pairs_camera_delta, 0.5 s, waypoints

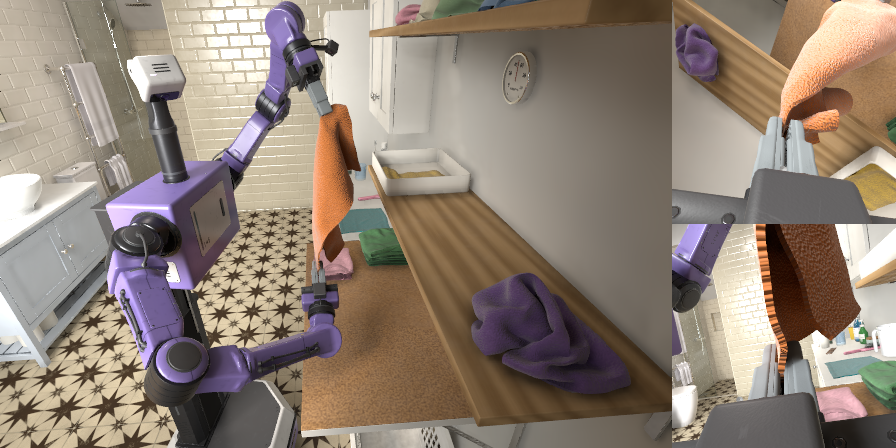R -51 120 964, -10 -76 65, 99 -7 7, 7. L -26 -261 790, 42 90 7, -20 2 98, 6. Base. Camera 1647, -3 -88 -47

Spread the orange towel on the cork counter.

R: position x=+0 y=+0 z=+1 grip=-3 | L: position x=+0 y=+0 z=+0 rotation rx=-0.1 ry=-0.2 rz=+0.0 grip=-1 | base forward=+0 left=+0 turn_left=+0.0
